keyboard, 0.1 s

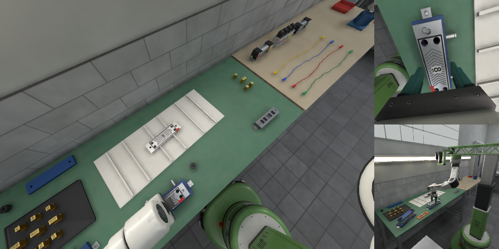R -85 573 -89, 0 100 0, -61 0 79, 66. Base. Head -37 66. Camera 1490, 0 91 41, 100 0 0

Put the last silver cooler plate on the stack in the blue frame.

> a1 r5 w4 z4
